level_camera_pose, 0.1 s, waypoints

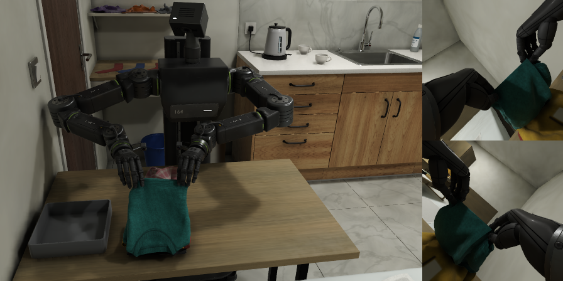R -190 551 893, 30 73 -61, 32 -68 -66, 0, tips 14 43 100, 21 51 107, 2 46 105, -11 40 102, -23 41 92. L -71 550 904, -19 73 -66, 20 68 70, 0, tips 14 -40 101, 13 -53 106, 2 -49 105, -11 -45 103, -23 -45 92. Base. Camera 1489, 1 42 91, 100 -2 0
R452638473530573439532432434000t500500500i500500500m500500500r500500500l500500500 L482638476481573434520568570000t500500500i500500500m500500500r500500500l500500500 B500500500

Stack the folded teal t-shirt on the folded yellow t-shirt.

R452644480527578444534438430000t503519488i495478490m501492496r500501501 L482644483483578440522562575000t502480488i503521492m501507496r500499500
